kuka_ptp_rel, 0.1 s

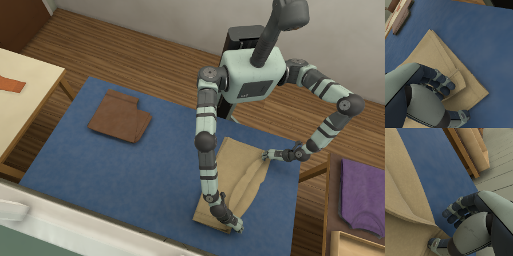R joints 95 16 20 47 -19 -27 -66, 677 -178 26, 15 -1 -99, 54 84 7, 36, tips 13 15 104, 18 64 105, 4 64 105, -10 64 102. L joints 118 15 16 107 -9 -30 -118, 389 110 25, 3 4 -100, 48 88 5, 37, tips 13 -15 104, 17 -64 105, 3 -64 105, -11 -64 102. Torso joints 721. Base. Camera 661 -458 1175, -40 14 -91, 18 98 7

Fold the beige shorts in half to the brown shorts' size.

R: PTP_REL {A1 -0.43, A2 0.17, A3 0.58, A4 -0.16, A5 -0.54, A6 0.49, A7 0.06}
R: GRIP(36.0)
L: PTP_REL {A1 0.30, A2 -0.50, A3 -0.09, A4 0.02, A5 0.51, A6 0.28, A7 0.35}
L: GRIP(36.2)
